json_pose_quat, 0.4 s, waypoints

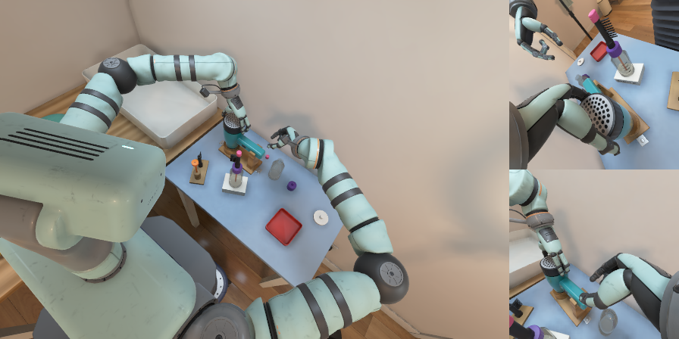R 550 -17 250, -25 60 -76, 94 33 -5, 15, tips 13 20 104, 13 58 105, 5 37 62. L 566 155 183, -1 18 -98, -3 98 18, 81, tips 13 9 103, 17 -88 104, 4 -89 105. Base. Camera 128 -180 835, 45 21 -87, 61 -78 13
{"right": {"position": [0.550, -0.017, 0.250], "rotation": [0.293, -0.549, -0.761, -0.180], "gripper": 0.015, "thumb": [0.013, 0.020, 0.104], "index": [0.013, 0.058, 0.105], "middle": [0.005, 0.037, 0.062]}, "left": {"position": [0.566, 0.155, 0.183], "rotation": [0.001, 0.016, -0.996, -0.089], "gripper": 0.081, "thumb": [0.013, 0.009, 0.103], "index": [0.017, -0.088, 0.104], "middle": [0.004, -0.089, 0.105]}, "base": [0.000, 0.000, 0.000]}

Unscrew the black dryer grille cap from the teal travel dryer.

{"right": {"position": [0.562, -0.014, 0.235], "rotation": [0.278, -0.484, -0.813, -0.165], "gripper": 0.016, "thumb": [0.013, 0.019, 0.104], "index": [0.013, 0.059, 0.105], "middle": [0.006, 0.037, 0.063]}, "left": {"rotation": [-0.010, -0.118, -0.989, -0.086], "thumb": [0.013, 0.013, 0.102], "index": [0.017, -0.090, 0.104], "middle": [0.004, -0.079, 0.105]}}
